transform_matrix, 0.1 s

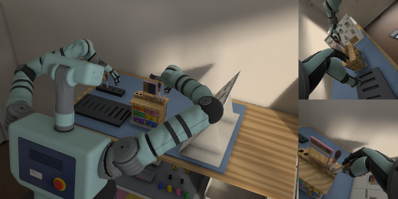R 617 -165 1004, 8 28 -96, 100 -2 8, 2, tips 11 32 104, 22 47 105, 5 45 105. L 541 103 1017, 2 -9 -100, -26 96 -9, 69, tips 12 1 105, 18 -80 105, 3 -80 105. Base. Camera -512 -576 1799, 75 33 -58, 41 -91 2
right matrix: -0.001 0.997 0.083 0.617 0.959 -0.022 0.284 -0.165 0.285 0.080 -0.955 1.004; gripper: 0.002; thumb: 0.011 0.032 0.104; index: 0.022 0.047 0.105; middle: 0.005 0.045 0.105
left matrix: -0.966 -0.259 0.022 0.541 -0.260 0.962 -0.087 0.103 0.001 -0.090 -0.996 1.017; gripper: 0.069; thumb: 0.012 0.001 0.105; index: 0.018 -0.080 0.105; middle: 0.003 -0.080 0.105
base: 0.000 0.000 0.000

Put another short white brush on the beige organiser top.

right matrix: -0.002 0.996 0.087 0.617 0.978 -0.016 0.207 -0.161 0.207 0.085 -0.975 1.003; gripper: 0.000; thumb: 0.015 0.041 0.101; index: 0.018 0.036 0.101
left matrix: -0.966 -0.259 0.022 0.541 -0.260 0.962 -0.087 0.103 0.002 -0.090 -0.996 1.017; middle: 0.004 -0.080 0.105
